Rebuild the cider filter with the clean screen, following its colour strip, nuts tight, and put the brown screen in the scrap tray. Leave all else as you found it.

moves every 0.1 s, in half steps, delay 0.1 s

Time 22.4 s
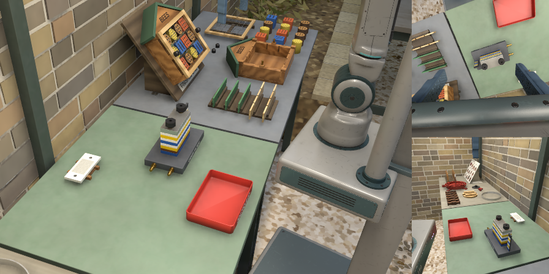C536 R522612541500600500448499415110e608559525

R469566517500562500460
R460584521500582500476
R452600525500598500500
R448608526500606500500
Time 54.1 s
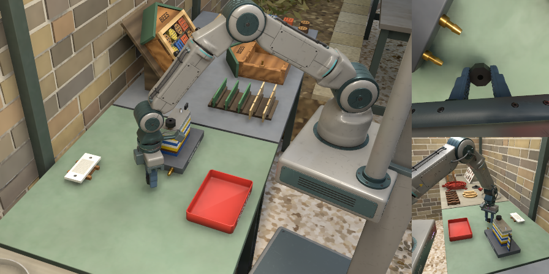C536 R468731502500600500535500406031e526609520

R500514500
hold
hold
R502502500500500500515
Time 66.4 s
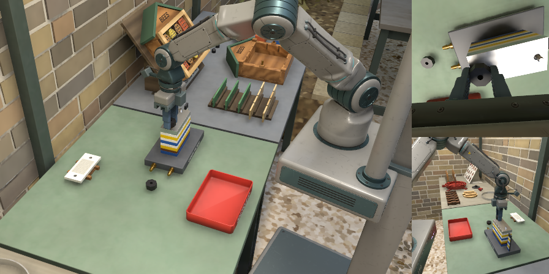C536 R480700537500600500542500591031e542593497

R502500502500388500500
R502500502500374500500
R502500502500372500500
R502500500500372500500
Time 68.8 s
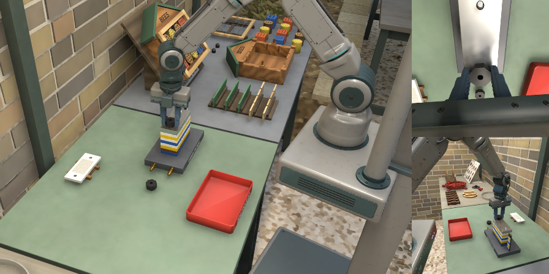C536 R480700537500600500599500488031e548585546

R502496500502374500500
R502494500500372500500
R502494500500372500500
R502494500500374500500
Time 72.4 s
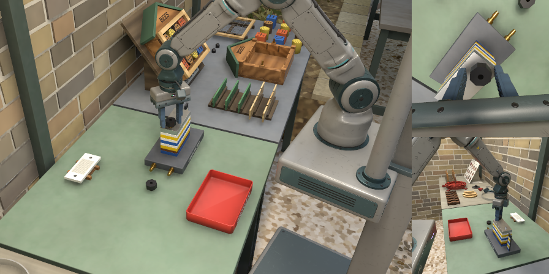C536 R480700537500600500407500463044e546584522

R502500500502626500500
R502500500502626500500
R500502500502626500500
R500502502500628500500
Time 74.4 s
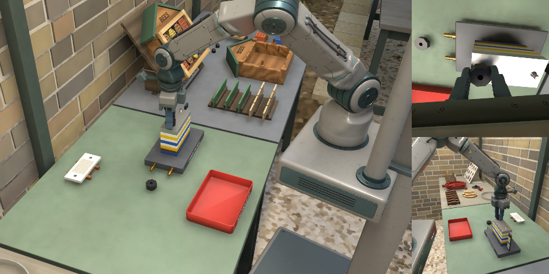C536 R480700537500600500490500599031e543590502

R502498500498372500500
R502498500498372500500
R502498500498372500500e505486540
R502498500498372500500
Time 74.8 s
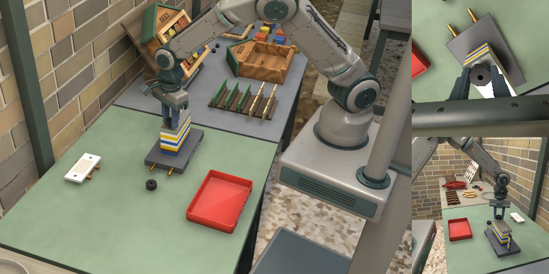C536 R480700537500600501417500555031e544586511

R502498500498372500500
R502498500498372500500
R502498500498372498500
R502498500498372498500
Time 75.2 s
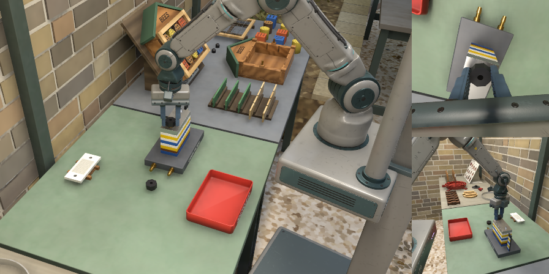C536 R480700537500600501402500481031e545585517

R502498500498372498500
R502496500498372498500
R502496500498372498500
R502496500500372498500
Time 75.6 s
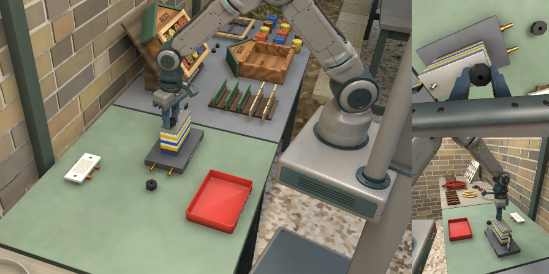C536 R480700537499600501462500407031e547583528

R502496500500372498500
R502496500500372498500
R502496500500372498500
R502496500500374498500
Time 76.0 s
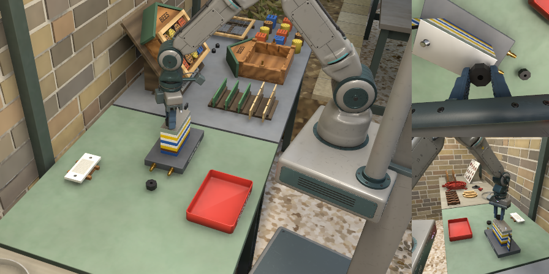C536 R480700537499600500548500412031e547583537

R502496500500374498500
R502496500500372498500
R502496500500372500500
R502494500500372500500
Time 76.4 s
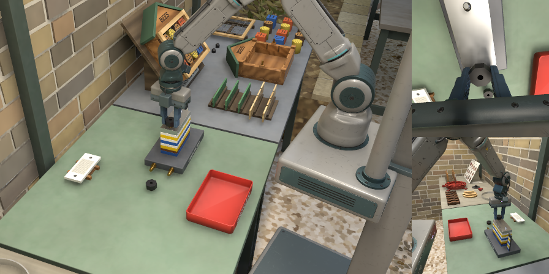C536 R480700537500600500596500471031e548584543

R502494500500372500500
R502494500502372500500
R502494500500374500500e504510536
R502494500500374500500
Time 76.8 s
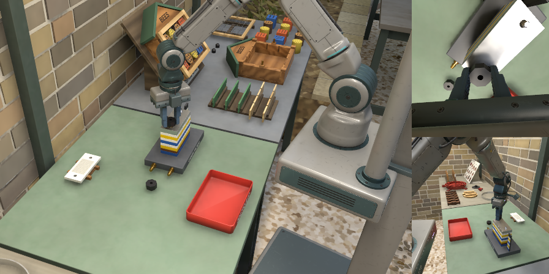C536 R480700537500600500583500555031e548586552

R502494500500372500500
R502494500500380500500
R502494500500422502500
R502494500500468502500
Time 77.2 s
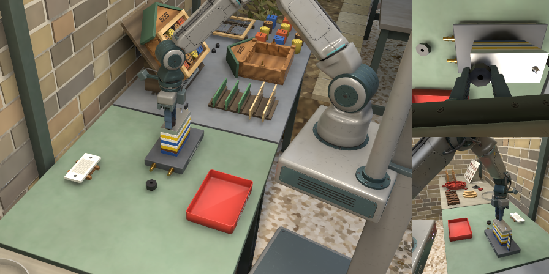C536 R480700537500600500511500599031e548590561

hold
hold
R502494500500506500513
R502494500500518500500
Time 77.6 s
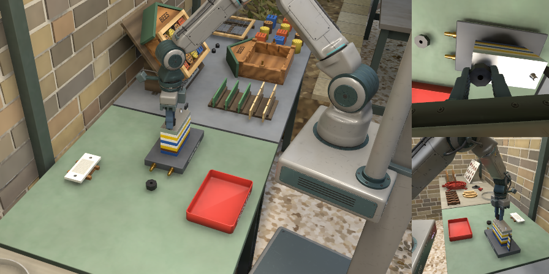C536 R480700537500600500509500600031e548591561

R502494500500558500500
R502494500500600500500
R502494500500624500500
R502500500500630500500
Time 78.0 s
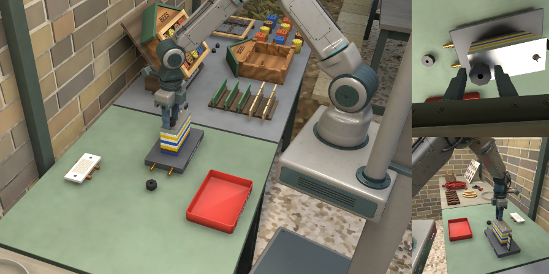C536 R480699537500600500553500585044e548589558

R500502500500630500500
R500502500502628500500
R500500500502628500500
R500500500500628500500
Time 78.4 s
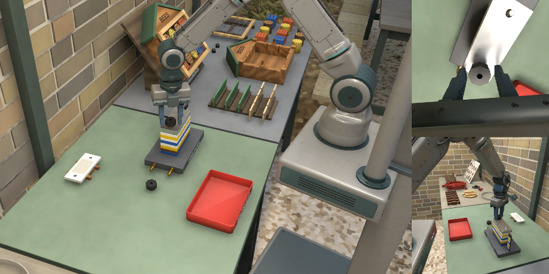C536 R480699537500600500600500501044e548585546

R500500502500628500500
R500500502500628500500
R500500500500628500500
R500500500500628500500
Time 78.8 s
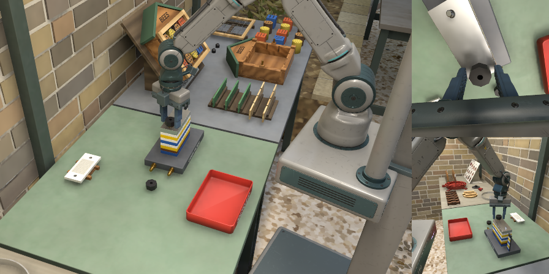C536 R480699537500600500563500423044e547583538

R502500500500628498500
R500500500500630500500
R500500500500630500500
R500500500500628500500
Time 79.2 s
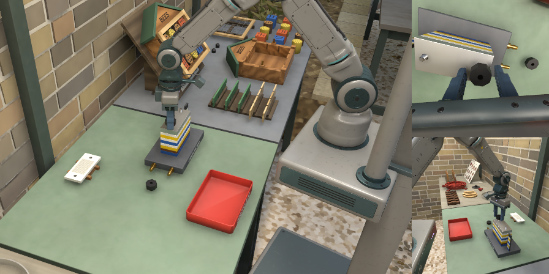C536 R480699537500600500490500400044e547583532

R500500500500628500500
R500500500500628500500
R502500500500628498500
R502500502500628498500
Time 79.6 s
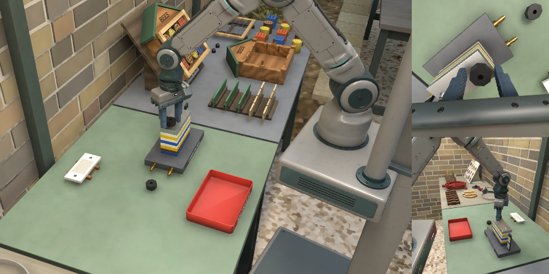C536 R480699537500600500417500445044e546583524

R500502502502628500500
R500502500502628500500e493512448
R500500500502628500500
R498500500500628500500
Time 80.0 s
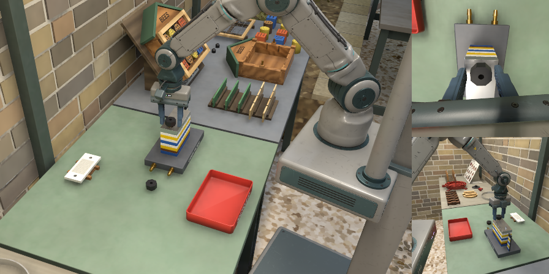C536 R480699537500600500405500530044e545585515

R500500500500628500500
R500500500500628500500
R502500500502628500500
R502502500502620500500
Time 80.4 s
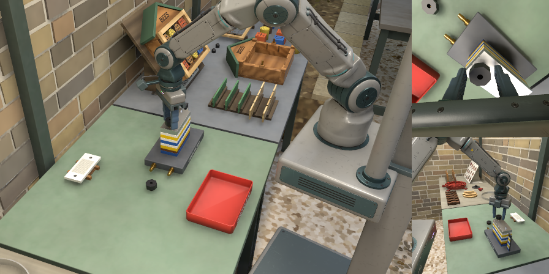C536 R480699537500600500463500593044e544588506

R500500500502580500500
R500500500500534500500
hold
hold
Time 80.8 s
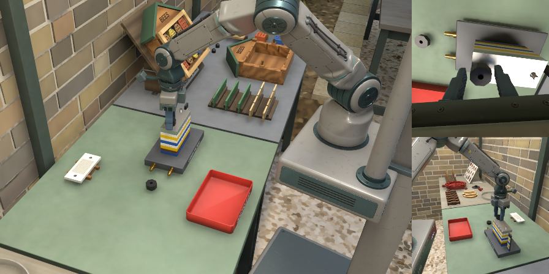C536 R480699537500600500509500600044e543591500

hold
R500500500500494500460
R500500502500480500460
R500500502500442500468
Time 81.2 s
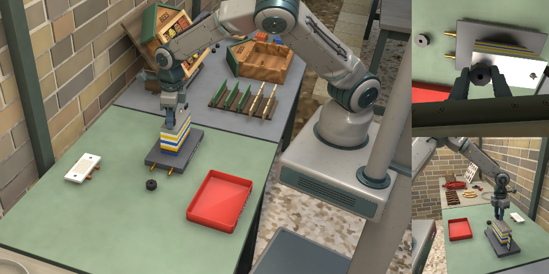C536 R480699537500600500506500600032e543591500

R500498502500404500500
R500498500498380500500
R500498500498374500500
R500498500498374500500
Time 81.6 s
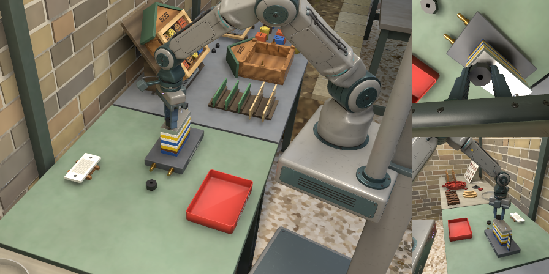C536 R480699537500600500435500576032e544587508

R500498500498376500500
R500498500498376500500
R502498500498376500500
R502498500498374500500
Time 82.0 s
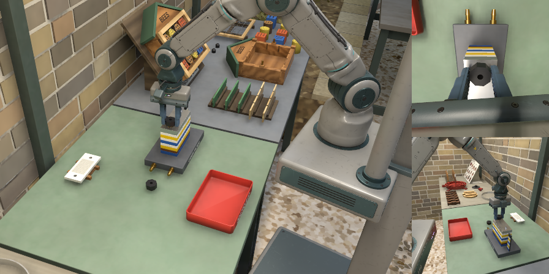C536 R480699538500600501401500511032e545585515

R502498500498374498500
R502498500498374498500
R502498500498376500500
R502496500500376500500e505496534
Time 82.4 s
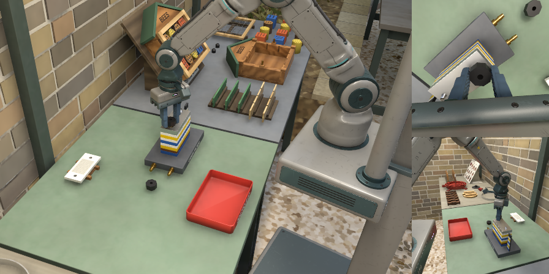C536 R480700538500600500428500431032e546583524

R504496499500376500500
R504496499498374500500
R504496499500374498500
R504496499500376498500
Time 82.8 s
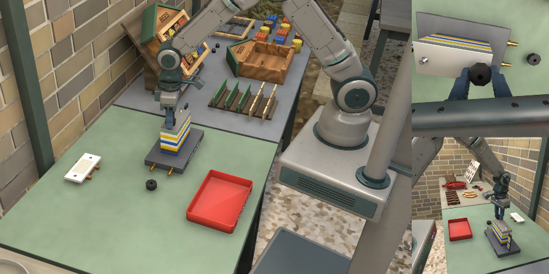C536 R480700537500600500505500400032e547583531

R504496501500376498500
R504496501500376500500
R504496501500374500500
R502496502500374498500
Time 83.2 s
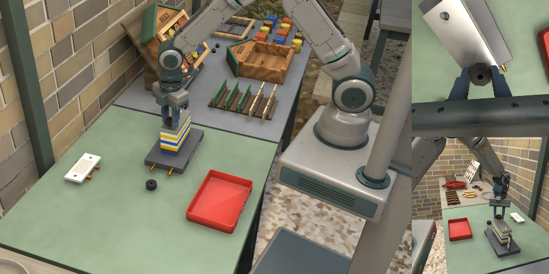C536 R480700537500600500579501439032e547583539

R502496502500374498500
R502496502500376500500
R502494502500376500500
R502494502500376500500
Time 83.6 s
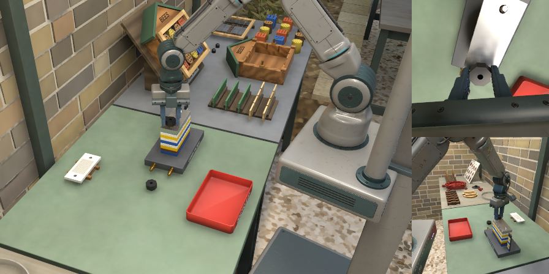C536 R480700537500600500595500532032e548586550

R502494502500374500500
R500494502500374500500
R500494502500376500500e502516536
R500496500500376500500
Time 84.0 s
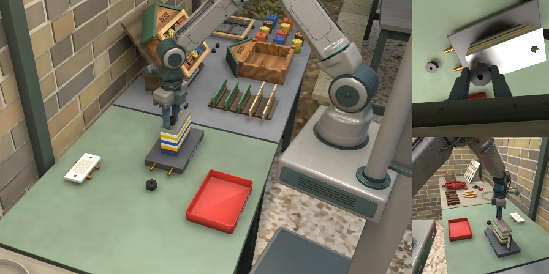C536 R481699537500600500537500593032e549589559

R500494500500384500500
R502494500500424500500
R500496500500468500500
hold
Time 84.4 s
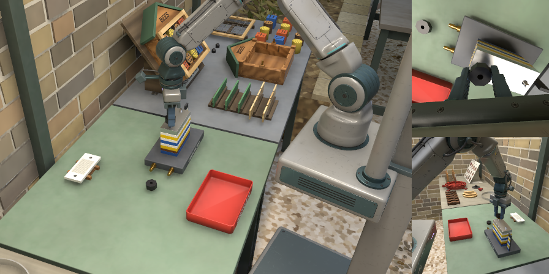C536 R481698537500600500483500598032e549591564

hold
hold
R500482500500502500500
R495468497500506500500
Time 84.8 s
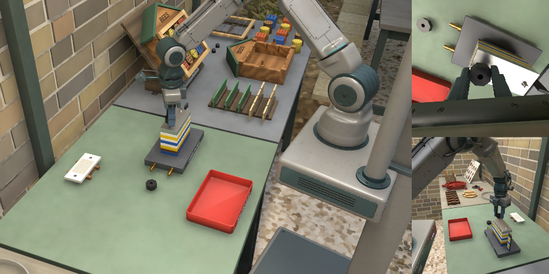C536 R480697537500600500483500599032e550591564

R480468492500520500500
R459482482500538500500
R428492471500564500500
R406500463500586500500
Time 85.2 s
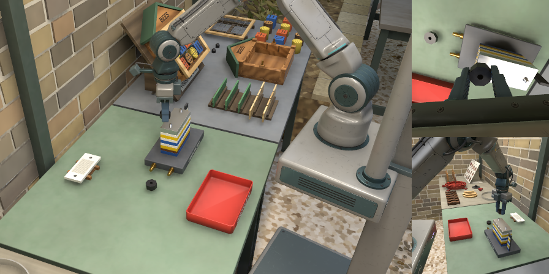C536 R475693535500600500501500600032e549590561

R397512459500604500500
R399526460500612500500
R413550466500618500500
R431574472500620502500
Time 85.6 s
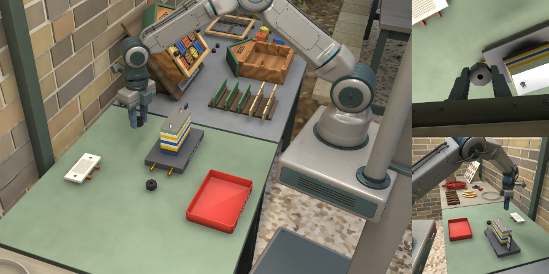C536 R455696527501600500567500575032e535600549

R451600480500618502500
R466612487500614502500
R478610492500600500500
R485594495500582500500
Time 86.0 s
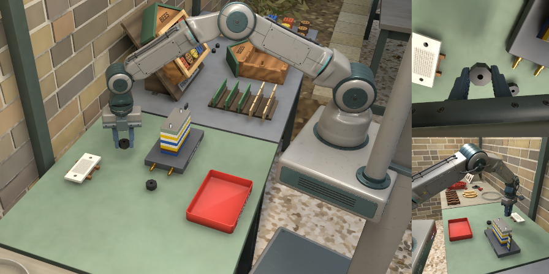C536 R445718523500600500600500496032e522618537

R491576498500556500500
R496562499500534500500
R498546498500516500500
R500532500
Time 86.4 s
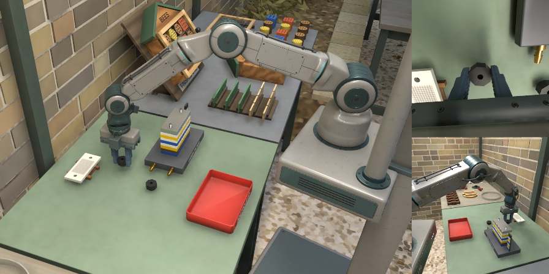C536 R444731523500600500595500468032e518628534

hold
R500504502
hold
hold
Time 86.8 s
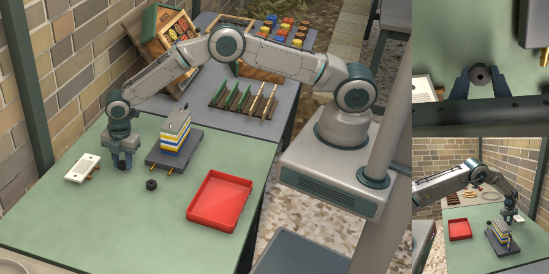C536 R444733523500600500595500468032e518629534

hold
R500502500
R500504500
R500506500
hold
hold
R500506500500500500514
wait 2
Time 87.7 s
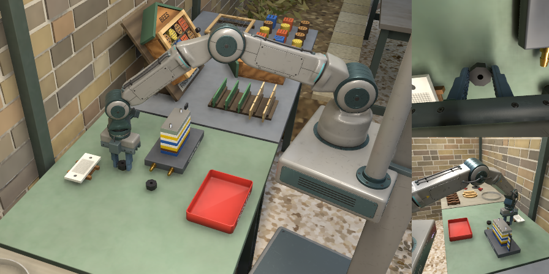C536 R444734523500600500595500468046e518629534

hold
hold
hold
R500476500
R500448500500500500529
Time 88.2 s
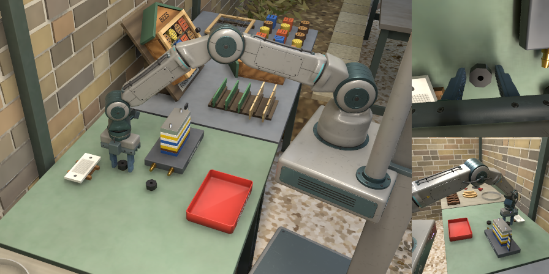C536 R444734523500600500595500468046e518629534

R500412500
R502390502
R505376503
R512376508
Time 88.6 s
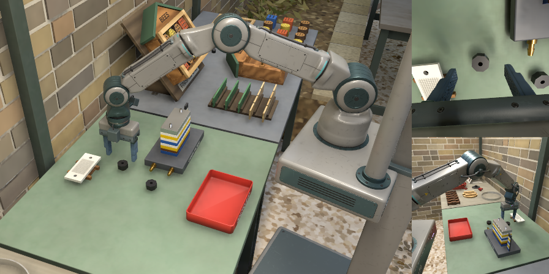C536 R444719523500600500595500468075e521620534

R527392519500498500500
R546410531
R572436548
R591454562
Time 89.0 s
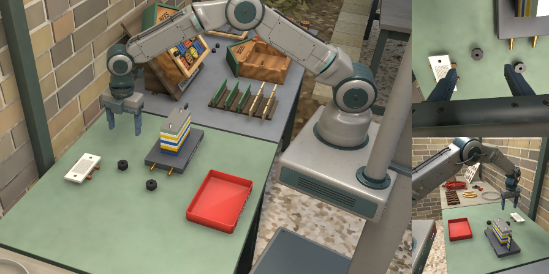C536 R450695527499600500595501469075e533599539

R603476572500498498500
R608490575
R603498570
R591500562
